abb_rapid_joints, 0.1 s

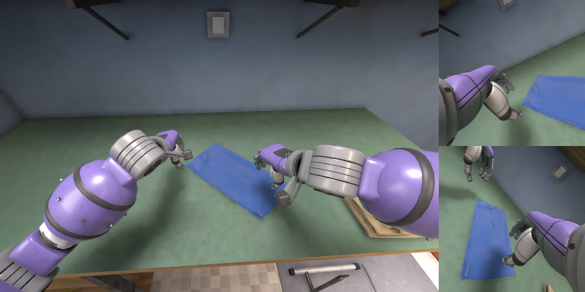R joints 94 53 -81 129 31 -65 54, 491 -96 114, 22 -3 -98, 86 47 18, 50, tips 15 15 124, 21 79 125, 4 79 125, -13 80 122. L joints 53 33 -29 124 10 -85 55, 542 160 114, 27 -12 -96, -94 -23 -24, 50, tips 15 -15 124, 21 -79 126, 4 -80 125, -13 -80 122. Torso joints 409. Base. Head 5 42. Camera 176 8 496, 74 6 -67, 9 -100 0
T_ROB_R: MoveAbsJ [94.4,52.9,-81.2,129.1,31.3,-65.3,53.5], vmax, fine, tool0;
T_ROB_R: g_MoveTo 49.6;
T_ROB_R: Set_thumb [14.7,14.6,124.4];
T_ROB_R: Set_index [21.2,79.1,125.1];
T_ROB_R: Set_middle [3.8,79.4,125.3];
T_ROB_R: Set_ring [-12.7,79.8,121.9];
T_ROB_L: MoveAbsJ [52.7,33.4,-29.4,123.8,10.2,-85.1,55.4], vmax, fine, tool0;
T_ROB_L: g_MoveTo 49.8;
T_ROB_L: Set_thumb [14.9,-14.5,124.0];
T_ROB_L: Set_index [21.0,-79.1,125.5];
T_ROB_L: Set_middle [3.9,-79.5,125.1];
T_ROB_L: Set_ring [-12.5,-79.9,121.8];
Set_torso [409.1];
Set_base [0.0,0.0,0.0];
Set_head [5.0,42.0];

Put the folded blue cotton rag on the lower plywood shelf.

T_ROB_R: MoveAbsJ [94.4,53.0,-81.2,129.2,31.2,-65.2,53.5], vmax, fine, tool0;
T_ROB_R: g_MoveTo 49.9;
T_ROB_R: Set_thumb [14.8,14.4,124.4];
T_ROB_R: Set_index [21.2,79.3,125.1];
T_ROB_R: Set_middle [3.9,78.9,125.3];
T_ROB_R: Set_ring [-12.6,79.3,122.0];
T_ROB_L: MoveAbsJ [52.8,33.4,-29.4,123.8,10.1,-85.2,55.4], vmax, fine, tool0;
T_ROB_L: g_MoveTo 50.1;
T_ROB_L: Set_thumb [15.0,-14.3,124.0];
T_ROB_L: Set_index [20.9,-78.7,125.6];
T_ROB_L: Set_middle [4.0,-79.1,125.1];
T_ROB_L: Set_ring [-12.5,-79.4,121.8];
Set_base [4.1,-33.9,4.2];
